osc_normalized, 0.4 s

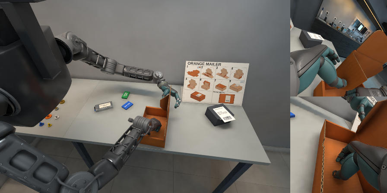R 475 102 868, -4 5 -100, 55 84 2, 30, tips 15 25 124, 21 69 126, 4 70 125, -12 69 121. L 577 212 995, -12 -92 -38, -99 13 0, 59, tips 15 -9 124, 21 -83 126, 4 -83 125, -12 -84 122. Base. Camera 505 -424 1607, -9 75 -66, 99 10 -2

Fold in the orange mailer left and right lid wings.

[0.000, 0.000, 0.000, 0.000, 0.000, 0.000, 0.32, 0.000, 0.000, 0.000, 0.000, 0.000, 0.000, 0.000, 0.000, 0.000, 0.000, 0.000, 0.000, -0.007, 0.057, 0.000, 0.000, 0.000, 0.000, -0.25, 0.004, -0.001, -0.001, 0.000, 0.000, 0.000, 0.000, 0.000, 0.000, 0.000, 0.000, 0.000, 0.000, 0.000, 0.000]
